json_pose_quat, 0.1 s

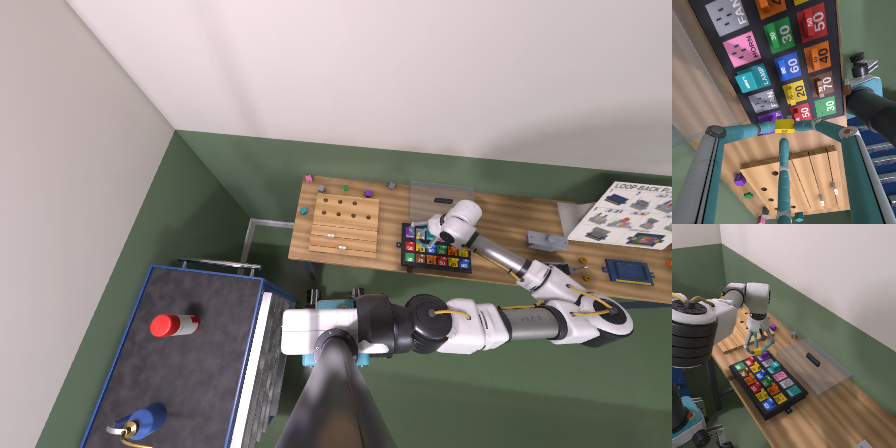R 363 -350 102, 11 20 -97, -58 81 10, 26, tips 0 -21 199, 19 12 199, -12 7 198. Base. Camera 34 -11 1095, 36 0 -93, -1 -100 -1
{"arm": {"position": [0.363, -0.350, 0.102], "rotation": [0.086, -0.301, 0.947, 0.078], "gripper": 0.026, "thumb": [0.000, -0.021, 0.199], "index": [0.019, 0.012, 0.199], "middle": [-0.012, 0.007, 0.198]}, "base": [0.000, 0.000, 0.000]}

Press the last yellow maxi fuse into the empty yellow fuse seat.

{"arm": {"position": [0.344, -0.435, 0.111], "rotation": [0.126, -0.060, 0.989, 0.043], "gripper": 0.011, "thumb": [0.000, -0.017, 0.198], "index": [0.016, 0.006, 0.197], "middle": [-0.013, 0.007, 0.198]}}
